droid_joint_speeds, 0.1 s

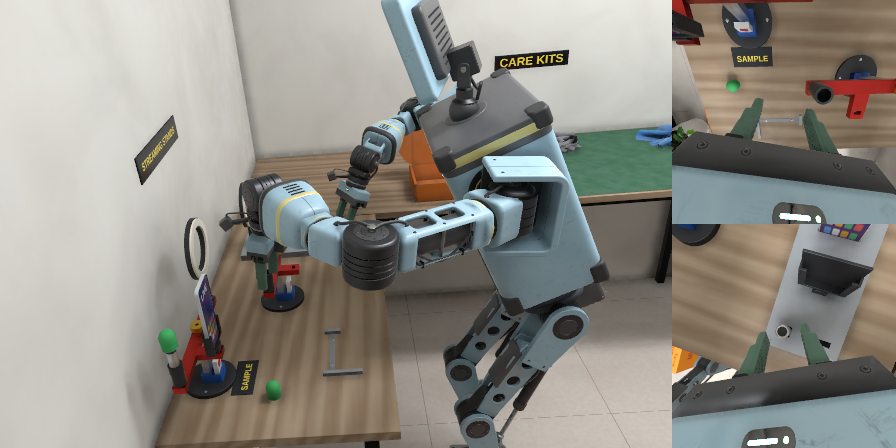R joints 75 78 -72 135 -124 59 -148, 408 -284 886, 40 23 -89, 50 -86 1, 44. L joints 117 37 -88 91 -90 90 -141, 564 197 1020, 11 -3 -99, -25 -97 0, 57. Torso joints 439. Base. Camera 342 1261 1703, 5 -88 -47, -100 -1 -9

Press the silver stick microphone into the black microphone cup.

[0.00, -0.01, 0.00, 0.01, -0.01, 0.02, 0.02, 0.60, -0.23, 0.70, -0.05, 0.63, -0.43, -0.39, 0.18, 0.48, 0.000, 0.000, 0.000, 0.00]
